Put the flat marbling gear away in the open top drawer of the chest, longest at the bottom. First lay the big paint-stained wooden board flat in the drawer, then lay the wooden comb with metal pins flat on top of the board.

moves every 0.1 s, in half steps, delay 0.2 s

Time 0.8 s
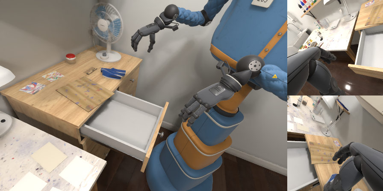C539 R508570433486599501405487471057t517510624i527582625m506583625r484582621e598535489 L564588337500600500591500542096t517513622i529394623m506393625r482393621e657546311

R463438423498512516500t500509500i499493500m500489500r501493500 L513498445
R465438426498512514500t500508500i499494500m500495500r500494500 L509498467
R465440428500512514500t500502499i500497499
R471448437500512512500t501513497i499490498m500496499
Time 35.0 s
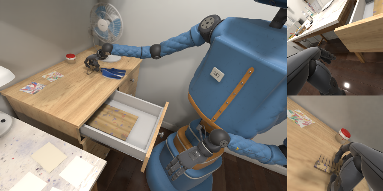C539 R431637473491599505414490550017t517523608i526569609m506544575r487540567e535586469 L567657325500600500591500542096t517513622i529394623m506393625r482393621e667614322

hold
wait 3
R503496496
hold
hold
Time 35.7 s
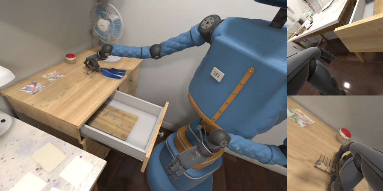C539 R431637472491599505414490550017t517523608i526569609m506544575r487540567e535586468 L567657325500600500591500542096t517513622i529394623m506393625r482393621e667614322

hold
R502498500
R502502500500502500500
R502506500
R502508498
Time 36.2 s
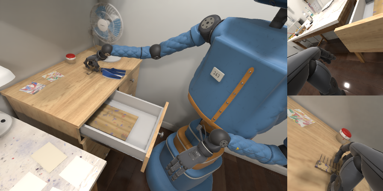C539 R431638472491599505414490550017t517523608i526569609m506544575r487540567e535586468 L567657325500600500591500542096t517513622i529394623m506393625r482393621e667614322

R504506499
R504506501
R502508500
R502506498
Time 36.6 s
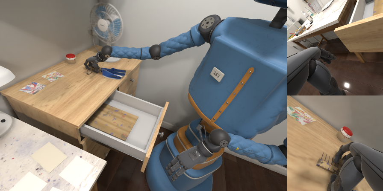C539 R431640472491599505414490550017t517523608i526569609m506544575r487540567e535587467 L567657325500600500591500542096t517513622i529394623m506393625r482393621e667614322

R502506498
R502508498
R502496498
hold
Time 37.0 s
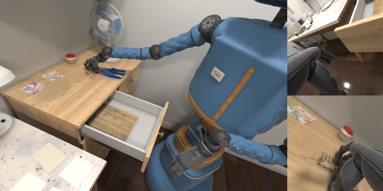C539 R431641472491599505414490550016t517524607i526569609m506544575r487540567e534586466 L567657325500600500591500542096t517513622i529394623m506393625r482393621e667614322

Rt500499500
hold
hold
hold
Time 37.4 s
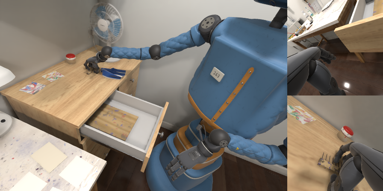C539 R431641472491599505414490550017t517523607i526569609m506544575r487540567e534587467 L567657325500600500591500542096t517513622i529394623m506393625r482393621e667614322

Rt500501500i500498500
Rt500505500i499495500
hold
Ri499495500
Ri499495500
Rt500501500i500495500
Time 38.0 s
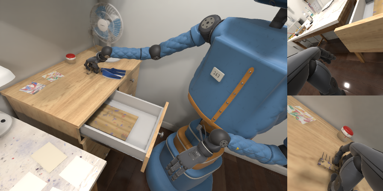C539 R431641472491599505414490550012t517527607i526566609m506544575r487540567e534587467 L567657325500600500591500542096t517513622i529394623m506393625r482393621e667614322

Rt500502500i500495500
Rt500503500i500495500
Rt500503500i500495500
Rt500500499i500499499
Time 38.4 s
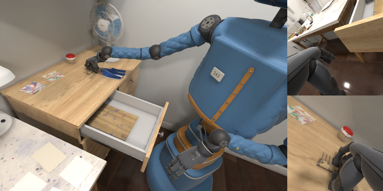C539 R431641472491599505414490550006t517529608i525560609m506544575r487540567e534587467 L567657325500600500591500542096t517513622i529394623m506393625r482393621e667614322

Rt501502498i500498498m500500498r500500498
Ri500498498m500500497r500500497
Rt501504499i500496499
Rm500500497r500500497
Rm500500497r500500497
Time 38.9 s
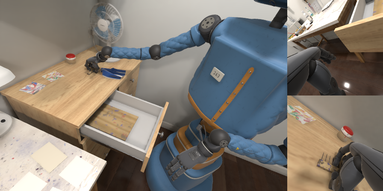C539 R431641472491599505414490550005t517530607i525559608m506544573r487540565e534587467 L567657325500600500591500542096t517513622i529394623m506393625r482393621e667614322

Rm500500497
R504482499t501505499i500495498m500500497r500501498
R505462495t501505498m500500497r500501498
R508444475t501507498i500494497r500501498
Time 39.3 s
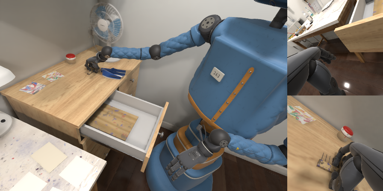C539 R431641472491599505414490550005t517530607i525559609m506544570r487540562e534587467 L567657325500600500591500542096t517513622i529394623m506393625r482393621e667614322

R514438452i500493497m500500498r500501498
R523438431t501508497i499492496m500501498r500501498
R533442418500500502500
R548460412501500504500
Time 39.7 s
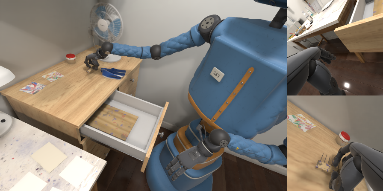C539 R433630465491599505414489550005t517530608i525558609m506544566r487542559e536588468 L567657325500600500591500542096t517513622i529394623m506393625r482393621e667614322

R563482411503500505500t501509496m500500498r500500498
R570498414505500505500
R572506414503500507500e533534483
R574508414503500507500e531532481
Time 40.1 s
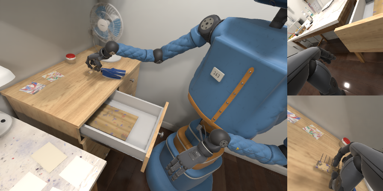C539 R444623446488599507415486550005t517530608i525558609m506545564r486542557e542595464 L567657325500600500591500542096t517513622i529394623m506393625r482393621e667614322

R574508416505500507500
R574508414505500507500
R574508414503500507500
R572510416503500505500
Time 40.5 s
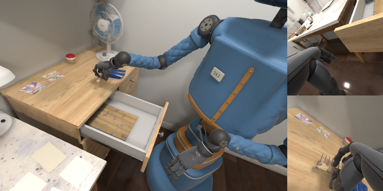C539 R458625430483598510416480550005t517530608i525558609m506545564r486542556e547601461 L567657325500600500591500542096t517513622i529394623m506393625r482393621e667614322

R571514418503500505500e523520459
R564532425
R552554437500500498500
R538578453497500493500
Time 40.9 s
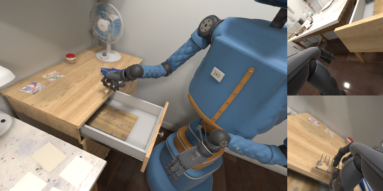C539 R473628412478597512417475549005t517530608i525558609m506545564r486542556e554607452 L567657325500600500591500542096t517513622i529394623m506393625r482393621e667614322

R523594467494498489500
R516602476492498487500
R516600478492500489500e511506479
R515592480493500491500e503502482
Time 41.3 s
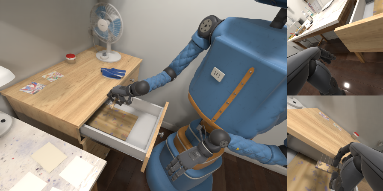C539 R482644401482598511416479549005t517530608i525558609m506545564r486542556e560610445 L567657325500600500591500542096t517513622i529394623m506393625r482393621e667614322

R513580484493500491500e491496491
R507566491e487496492
R502554498e493498491
R502540500
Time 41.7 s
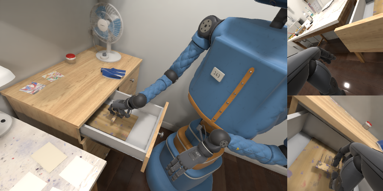C539 R485665396490599506414489550005t517530608i525558609m506545564r486542556e561611442 L567657325500600500591500542096t517513622i529394623m506393625r482393621e667614322

R502526500
R502512500
R502502500
hold
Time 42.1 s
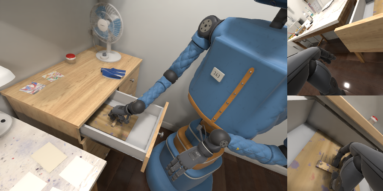C539 R485675396491599505414489550005t516530607i525558609m506545564r486542556e561611439 L567657325500600500591500542096t517513622i529394623m506393625r482393621e667614322

Rt502508498i499491495
Rt502507498i499492495
Rt501503499i500497498
Rt500499500i500501500
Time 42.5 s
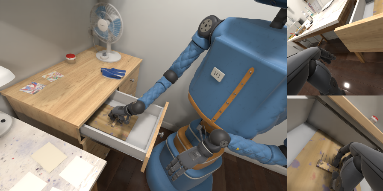C539 R485675396491599505414489550005t516531607i525558610m506545564r486542556e561611439 L567657325500600500591500542096t517513622i529394623m506393625r482393621e667614322

hold
Rt500497500i500502500
Rt500497500i500503500
Rt500495500i501506500m500500501r500500501
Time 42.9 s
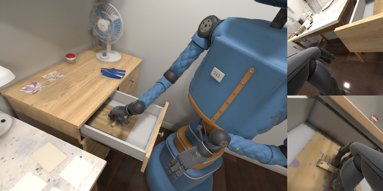C539 R485676396491599505414490550005t516530607i525559609m506545564r486542556e561611439 L567657325500600500591500542096t517513622i529394623m506393625r482393621e667614322

Rt500491500i501511500m500499505r500499505
Rt500491501i501511499m500500506
Rt501495500m500500506r500499505
Rm500500506r500499505
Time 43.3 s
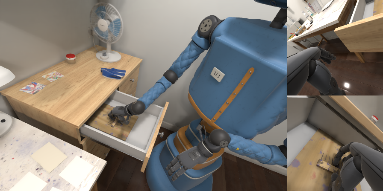C539 R485676396491599505414490550014t516525607i526565609m506544565r487542558e561611439 L567657325500600500591500542096t517513622i529394623m506393625r482393621e667614322

Rt501500500i500501500m500500505r500499505
hold
R500482502m500500502r500500502
R502460502
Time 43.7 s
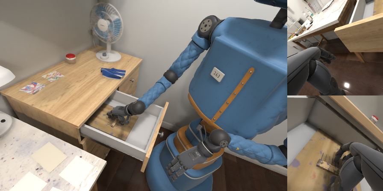C539 R485676396491599505414490550022t517520607i526573609m506544573r487540565e561611439 L567657325500600500591500542096t517513622i529394623m506393625r482393621e667614322

R505442507501496504500
R506432511505492509500
R508420515508488513500
R511410520507484517500e502496555
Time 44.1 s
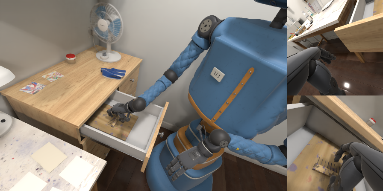C539 R485667397489599506413487548022t517520608i526573609m506544575r487540566e562611444 L567657325500600500591500542096t517513622i529394623m506393625r482393621e667614322

R513404520507482519500e499492561
R513404520509482520500e498490554
R511406520509484520500e495488548
R511410520507486517500e493486545
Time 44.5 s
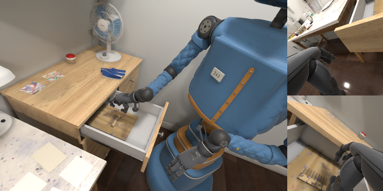C539 R487647401475596509411473537022t517520608i526573609m506544575r487540566e562610457 L567657325500600500591500542096t517513622i529394623m506393625r482393621e667614322

R509424518506488513500
R506444513504490511500
R505468507503494507500
hold
